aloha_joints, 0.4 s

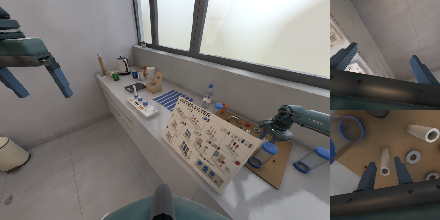R joints 80 64 -103 59 -83 69 -106, 475 -550 97, 0 0 -100, 99 17 0, 38. L joints 143 61 -114 103 -60 108 -138, 379 316 461, 0 0 -100, 0 100 0, 110. Torso joints 466. Base. Camera 116 -1 606, 79 -1 -62, -1 -100 0
[2.500, 1.064, -1.982, 1.801, -1.055, 1.878, -2.416, 1.00, 1.394, 1.125, -1.791, 1.038, -1.445, 1.209, -1.842, 0.35, 0.466, 0.000, 0.000, 0.000]

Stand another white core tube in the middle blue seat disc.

[2.500, 1.064, -1.982, 1.801, -1.055, 1.878, -2.416, 1.00, 1.393, 1.124, -1.791, 1.038, -1.444, 1.207, -1.841, 0.07, 0.466, 0.000, 0.000, 0.000]
